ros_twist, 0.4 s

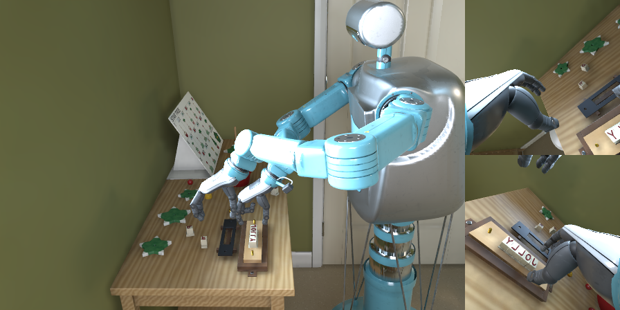R 458 146 67, 1 0 -100, 100 1 1, 37, tips 15 10 124, 15 80 125, 6 44 68. L 538 280 171, 0 0 -100, -100 -1 0, 67, tips 15 -7 124, 24 -89 125, 6 -89 125. Base. Camera 373 1208 729, 11 -92 -38, -99 -9 -7

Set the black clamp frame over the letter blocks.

right_twist: {linear: {x: -0.023, y: -0.122, z: 0.079}, angular: {x: -0.01, y: 0.02, z: 0.00}}
right_gripper: {position: 0.038}
right_thumb: {thumb_x: 0.000, thumb_y: 0.008, thumb_z: 0.000}
right_index: {index_x: 0.000, index_y: 0.000, index_z: 0.000}
right_middle: {middle_x: 0.000, middle_y: 0.001, middle_z: 0.006}
left_twist: {linear: {x: -0.001, y: -0.098, z: -0.060}, angular: {x: 0.00, y: 0.00, z: 0.00}}
left_gripper: {position: 0.070}
left_thumb: {thumb_x: 0.000, thumb_y: 0.000, thumb_z: 0.000}
left_index: {index_x: 0.000, index_y: 0.000, index_z: 0.000}
left_middle: {middle_x: 0.000, middle_y: 0.000, middle_z: 0.000}
cmd_vel: {linear: {x: 0.000, y: 0.000}, angular: {z: 0.000}}
